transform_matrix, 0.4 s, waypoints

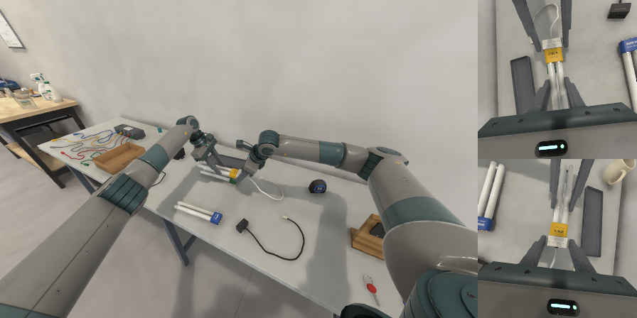R 669 -212 94, 45 23 -86, 75 -62 22, 60. L 737 -131 94, -10 -43 -90, -74 63 -22, 37. Camera 140 -29 597, 76 -25 -59, -31 -95 0
right matrix: 0.486 0.750 0.448 0.669 0.749 -0.622 0.229 -0.212 0.450 0.224 -0.864 0.094; gripper: 0.060
left matrix: -0.661 -0.744 -0.100 0.737 -0.646 0.631 -0.430 -0.131 0.382 -0.219 -0.898 0.094; gripper: 0.037

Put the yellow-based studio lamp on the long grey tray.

right matrix: 0.468 0.746 0.473 0.690 0.730 -0.628 0.268 -0.187 0.497 0.220 -0.839 0.097; gripper: 0.059
left matrix: -0.660 -0.744 -0.101 0.737 -0.646 0.631 -0.429 -0.131 0.383 -0.218 -0.898 0.095; gripper: 0.027
